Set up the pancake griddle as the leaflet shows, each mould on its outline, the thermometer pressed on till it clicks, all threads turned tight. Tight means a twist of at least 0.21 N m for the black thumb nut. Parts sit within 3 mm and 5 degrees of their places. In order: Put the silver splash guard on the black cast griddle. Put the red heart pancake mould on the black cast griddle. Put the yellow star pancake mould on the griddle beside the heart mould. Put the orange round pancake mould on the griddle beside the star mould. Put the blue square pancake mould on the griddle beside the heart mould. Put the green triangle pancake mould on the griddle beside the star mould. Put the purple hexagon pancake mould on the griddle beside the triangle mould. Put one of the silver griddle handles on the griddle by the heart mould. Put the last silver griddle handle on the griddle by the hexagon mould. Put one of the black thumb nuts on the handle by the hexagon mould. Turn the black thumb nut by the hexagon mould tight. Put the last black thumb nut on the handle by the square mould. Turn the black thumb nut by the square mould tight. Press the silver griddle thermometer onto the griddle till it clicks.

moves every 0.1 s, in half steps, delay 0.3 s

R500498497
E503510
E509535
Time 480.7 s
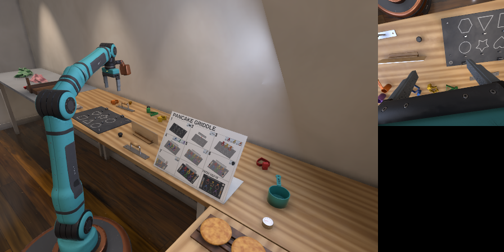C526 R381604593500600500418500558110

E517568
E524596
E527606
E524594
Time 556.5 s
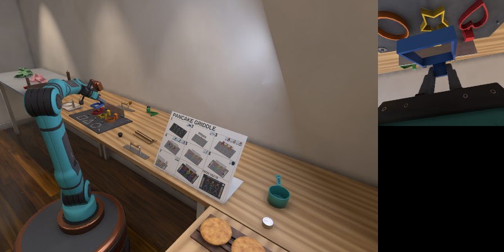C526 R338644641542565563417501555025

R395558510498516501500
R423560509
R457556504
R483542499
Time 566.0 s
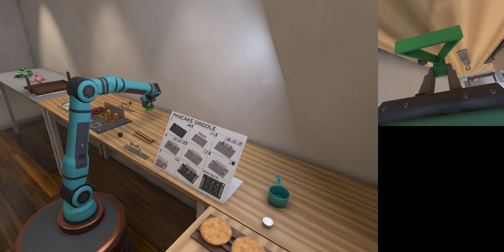C526 R410655670460570560417500445025

R415450455500550500500
R412452447501550498500
R411456444501548498500
R411462441502546500500
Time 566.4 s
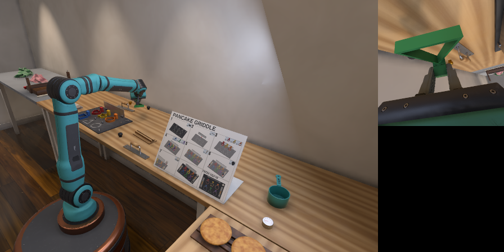C526 R397647666479570569404499471025

R412472442502546500500
R412484442500544500500
R411494444500542500500
R410504444500540500500
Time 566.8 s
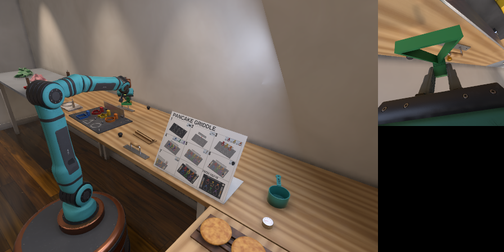C526 R382640657500570572400500499025

R408514443500538500500
R404524443500538500500
R399534441501540502500
R393544439501542502500
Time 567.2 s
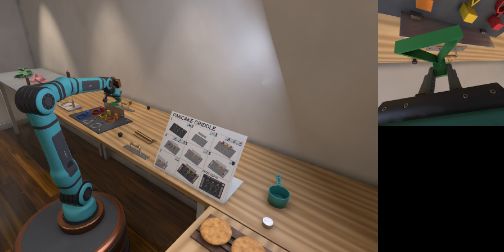C526 R367640647517570570403501524025

R391548438500542500500
R391550439500542500500
R401556445500538500500
R418558452500532500500
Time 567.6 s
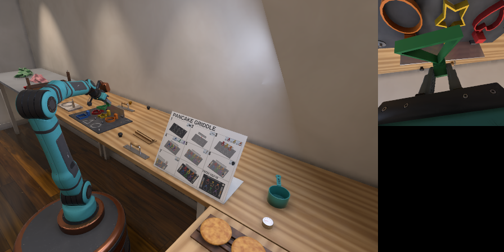C526 R349646637533569564411500546025

R447558467498520501500
R474550483
R492532494
hold
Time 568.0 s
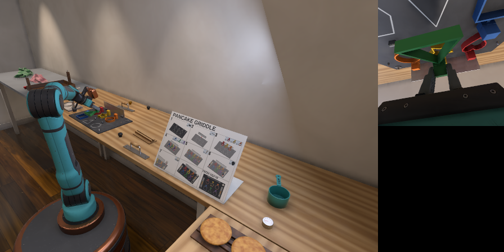C526 R333656628546569556422500563025

R500502497
hold
hold
hold
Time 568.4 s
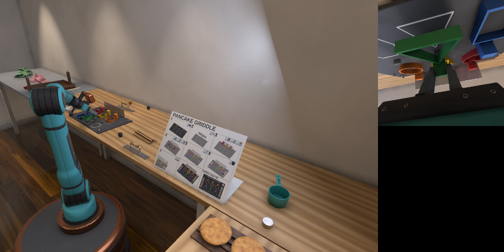C526 R331661627547570555424500565025

hold
R500500497
R500504497503500500500
R500510497
R500512497
R500516497
R500520497
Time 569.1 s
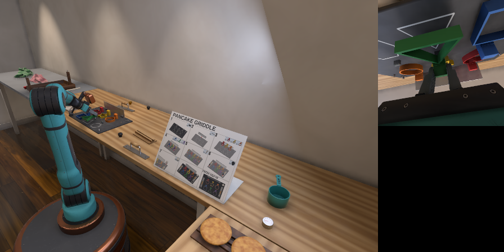C526 R331662627547569555424500565025

R500518497
R499514498
R499506498
hold
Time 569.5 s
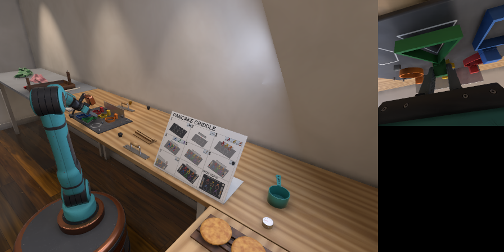C526 R331666627547569555424500565025

hold
R500500497500502500515
hold
hold
hold
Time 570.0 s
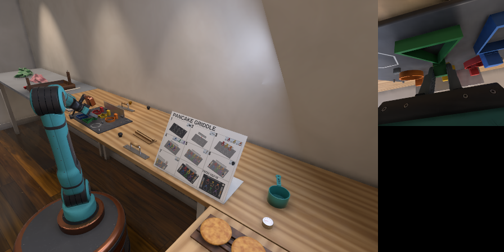C526 R331667627547569555424500565025

R495484494
R488462486
R498438473500502500500
R524424461500508500500
